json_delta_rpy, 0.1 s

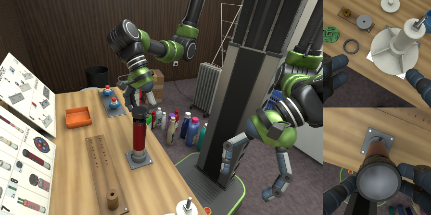R 507 -81 233, 0 0 -100, 17 -99 0, 45, tips 0 -31 145, 12 32 146, -12 32 146. L 511 290 259, 52 8 -85, 16 -99 0, 69, tips 0 44 146, 12 -43 147, -12 -43 147. Base. Camera 826 335 573, -61 -60 -52, -74 67 8

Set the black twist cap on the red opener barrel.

{"right": {"position": {"x": 0.1, "y": 0.1, "z": -3.2}, "grip": 0.24}}
